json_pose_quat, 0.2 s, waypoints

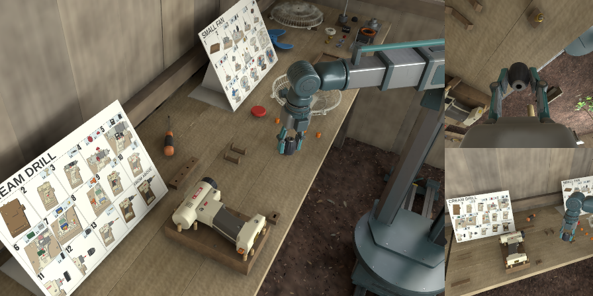R 437 -487 117, 0 0 -100, -71 71 0, 39. Base. Camera 1345 -275 920, -67 -31 -67, -46 89 5
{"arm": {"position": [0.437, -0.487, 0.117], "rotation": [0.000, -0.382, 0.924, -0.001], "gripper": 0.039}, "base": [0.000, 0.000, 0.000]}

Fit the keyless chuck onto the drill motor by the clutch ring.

{"arm": {"position": [0.444, -0.493, 0.116], "rotation": [0.031, -0.366, 0.930, -0.015], "gripper": 0.029}}
